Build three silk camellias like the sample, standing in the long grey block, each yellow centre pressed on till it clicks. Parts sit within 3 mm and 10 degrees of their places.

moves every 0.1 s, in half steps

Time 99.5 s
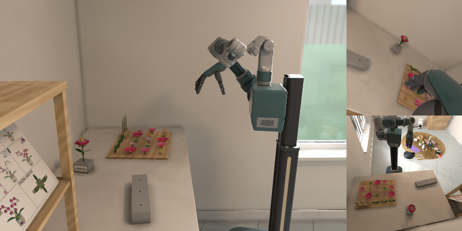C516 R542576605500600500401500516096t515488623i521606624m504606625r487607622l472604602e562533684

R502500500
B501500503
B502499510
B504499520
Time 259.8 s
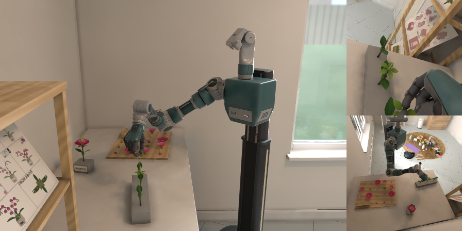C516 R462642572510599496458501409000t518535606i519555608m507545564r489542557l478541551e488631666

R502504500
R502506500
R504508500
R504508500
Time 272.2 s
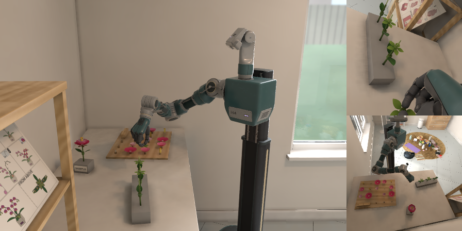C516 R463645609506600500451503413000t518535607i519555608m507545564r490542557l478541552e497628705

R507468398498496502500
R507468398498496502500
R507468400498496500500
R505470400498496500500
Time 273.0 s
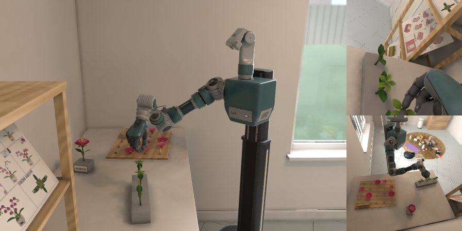C516 R465634564506600499456502410000t518535607i519555608m507545564r490542557l478541552e487629658

R505492396
R505496396498498502500
R508502394496498502500
R507506396496498502500
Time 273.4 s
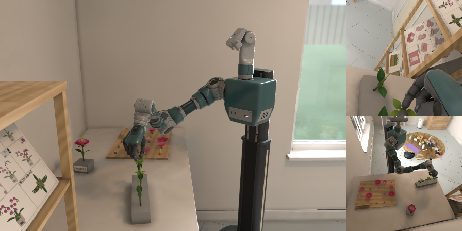C516 R466634541506600498458501409000t518535607i519555608m507545564r490542557l478541552e489624638

R505508400498498502500
R505508404
R505510424
R503512448
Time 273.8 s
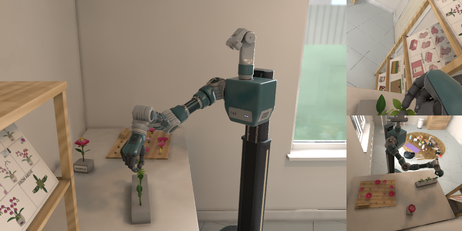C516 R466636522506600499459501409000t518535607i519555608m507545564r490542557l478541552e494617621

R500510474
R503506492t500504497m500500501
hold
hold
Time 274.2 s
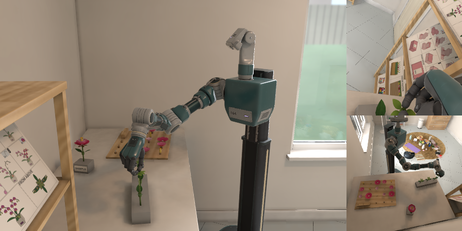C516 R466637520505600498459500409000t518535606i519555608m507545564r490542557l478541552e495616619

hold
hold
hold
R506498503
hold
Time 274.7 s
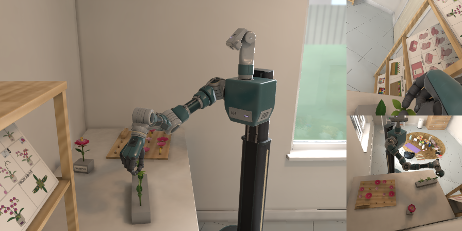C516 R466637520505600498459500409000t517535606i519555608m507545564r490542557l478541552e495616619

hold
hold
R504502500
R504504500
R504508500498498500500
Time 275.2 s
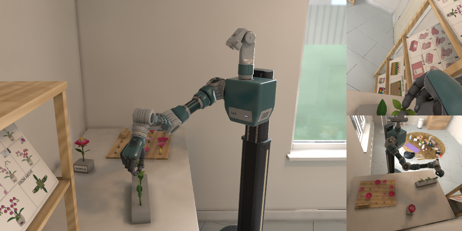C516 R467638520505600498459500409000t517535606i519555608m507545564r490542557l478541552e495617619

R504508500
R504508502
R506508503
R506510503
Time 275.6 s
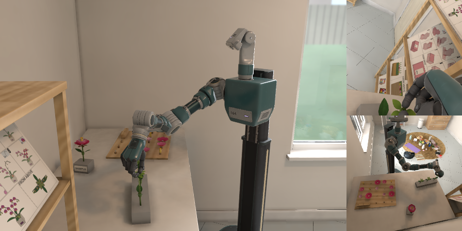C516 R467640520506600497460499409000t517535606i519555608m507545564r490542557l478541552e496618620

R504510502498500498500
R504508500
R504506500
R504504500
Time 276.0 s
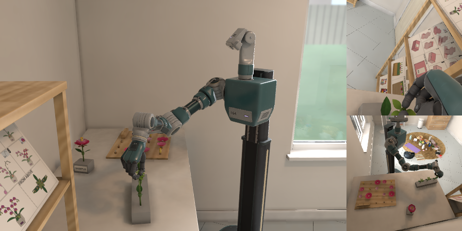C516 R467642521507600496460499409000t517535606i519555608m507545564r490542557l478541552e496620620

R504504500
R502506500
R504506500
R504508500
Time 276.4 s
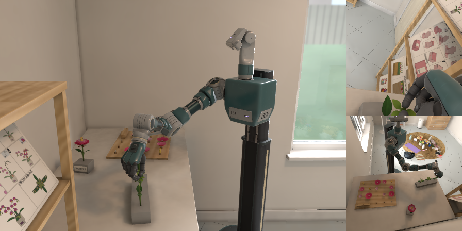C516 R467644521507600496460499409000t517535606i519555608m507545564r490542557l478541552e496621621

R504508500
R504510500
R506510501
R506510501
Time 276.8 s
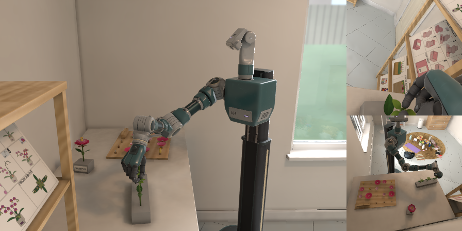C516 R468646521507600496460499409000t517535606i519555608m507545564r490542557l478541552e497622621

R504510500500502500500
R504510500
R504510500
R504510500500502502500
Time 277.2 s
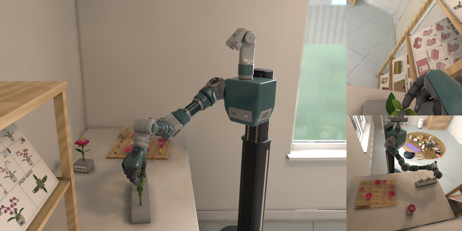C516 R468649521507600496459499409000t517535606i519555608m507545564r490542557l478541552e497623621

R504510500
R504508500500502500500
R502504500
hold
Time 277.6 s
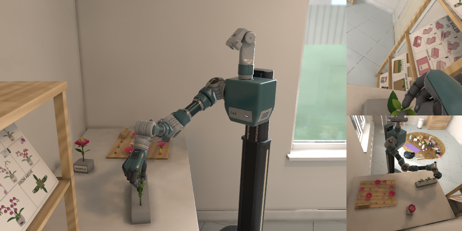C516 R468650520506600496457499409000t517535606i519555608m507545564r490542557l478541552e498624622

hold
Ri500497499
Rt500502499i500499499
Rt500499500i500501500
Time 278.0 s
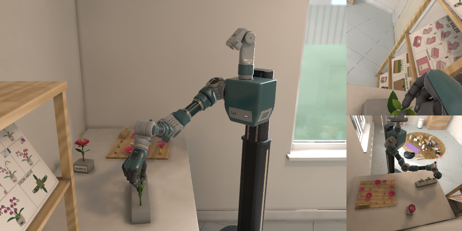C516 R468650520506600496458499409000t517535606i519555608m507545564r490542557l478541552e498624622

hold
Rt500498500i500502500
Rt500494501i499508500m500499504r500499502l500499502
Rt500495501m500499506r500497503l500500503
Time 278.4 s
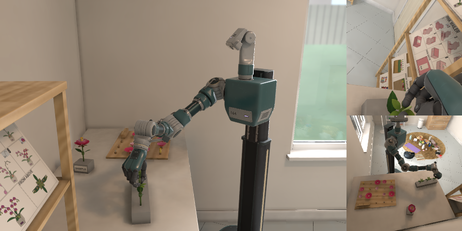C516 R468650520506600496458499409004t517532606i518558608m507544565r490542557l478541552e498624622

Rt500497500m499500506r500499506l500499504
Rm499500505
R504484500m500500504r500500503l500500503
R504464502m500500502r500500502l500500502
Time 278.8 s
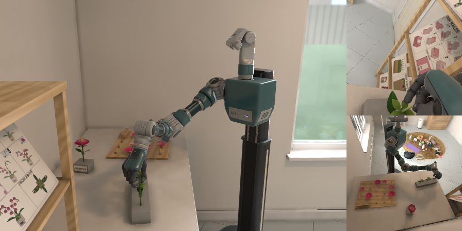C516 R468649520506600496457499409009t517529606i518564608m506544573r490540563l478540556e497623621

R505440512m500500502r500500502
R506424527m500500501r500500502
R507440555r500500502l501500501
R510472587502502500500l501499502
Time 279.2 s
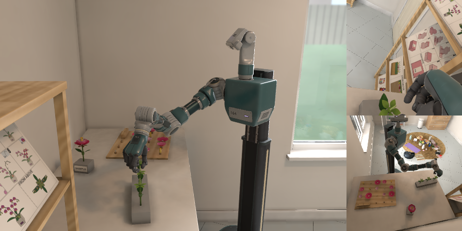C516 R469636527506600495457498410009t517529606i518564608m506544574r490540565l478540558e494621625

R512496608
R514500610502502500500
R514502610502504500500e483526595
R514500608502504500500
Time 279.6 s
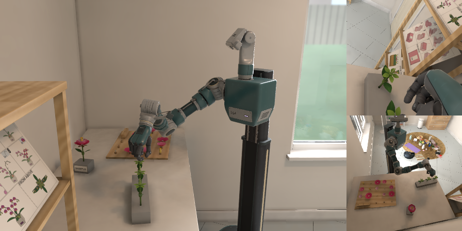C516 R470635550505600496455498411009t517529606i518564608m506544574r490540566l479539560e489629645

R512502610502504500500
R512502610502504500500
R512504610504504500500
R514506608504504498500
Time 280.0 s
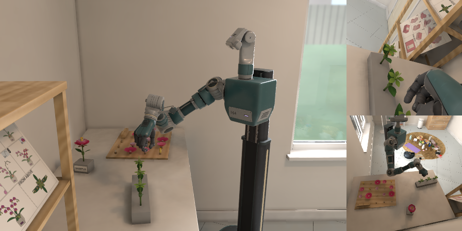C516 R472635574504600496452498412009t517529606i518564608m506544574r490540566l479539560e489632667

R512510608502504498500
R512512608502504500500
R512516608502506500500
R512518608502506500500
